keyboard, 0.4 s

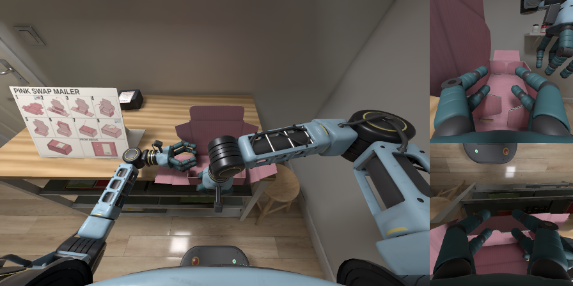R -3 459 197, -11 98 14, -99 -11 0, 34, tips 19 -25 131, 19 25 131, -19 26 131, -19 -25 131. L -84 458 321, 100 0 6, 6 -1 -100, 43, tips 19 30 131, 19 -30 131, -19 -28 131, -19 26 131. Base. Head 0 50. Camera 548, 0 77 64, 100 0 0

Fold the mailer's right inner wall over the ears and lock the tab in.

R> d72 r39 w29 k2 q1 j10 L> d1 s1 ring 0 1 0
